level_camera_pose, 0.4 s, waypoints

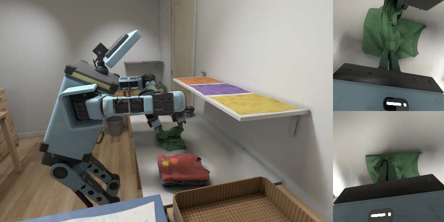R 84 499 1100, 14 96 25, 27 21 -94, 2. L -36 507 1077, 38 88 30, 26 21 -94, 6. Base. Camera 598, 0 33 95, 100 1 0
R521625525514596525527521406002 L491627519538588530526521406006 B500500500

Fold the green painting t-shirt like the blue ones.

R521624525515596526527521406004 L491626519538588529526521406005
